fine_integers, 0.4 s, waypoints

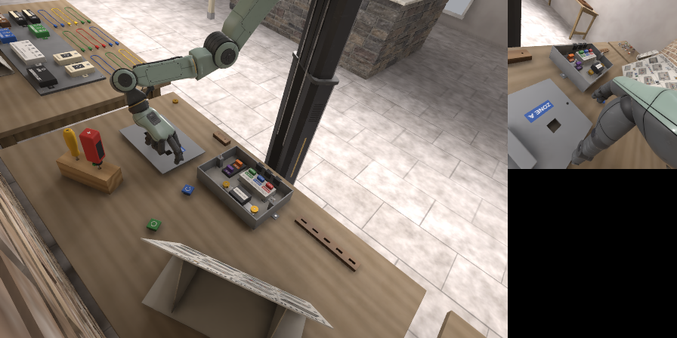R 532 257 89, 0 0 -100, -71 70 0, 115, tips 20 -13 147, 31 126 149, 8 126 150, -13 49 80. Base. Camera 543 1056 835, -30 -64 -71, -95 26 17
53184,25662,8919,12062,-28982,26,11520,1962,-1284,14745,3103,12558,14909,831,12577,15018,-1343,4860,7990,0,0,0

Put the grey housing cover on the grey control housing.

53176,25566,9009,12064,-29004,2,11490,1990,-1244,14773,3108,12560,14932,837,12596,15015,-1344,4853,7930,-3479,283,-1682
